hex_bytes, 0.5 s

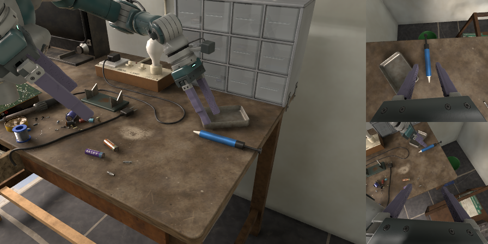R -172 204 407, 40 84 37, 51 13 -85, 80. L 64 365 622, 45 86 -25, -48 0 -88, 46. Camera 1189, -1 53 85, 100 1 0

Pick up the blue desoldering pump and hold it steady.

8008008008008008000007FA820AE080B80D8096CC
